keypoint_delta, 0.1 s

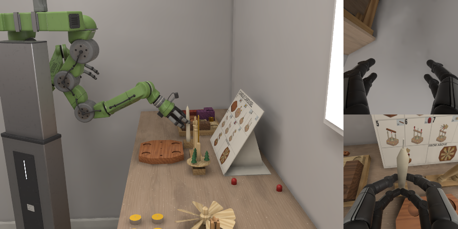R 53 518 1673, 75 67 -3, -5 0 -100, 11, tips 19 -10 146, 18 17 146, -18 4 145, -18 -6 145. L -529 365 2251, 41 64 65, -85 0 53, 112, tips 18 64 147, 18 -64 147, -18 -64 147, -18 64 146. Base. Camera 638, -1 27 96, 100 2 0

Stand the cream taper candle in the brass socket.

R500487500499499489500499511t500513494i500480492m500483491r500516492 L500500500496500502504500498t500500500i500500501m500500501r500500500 B500500500
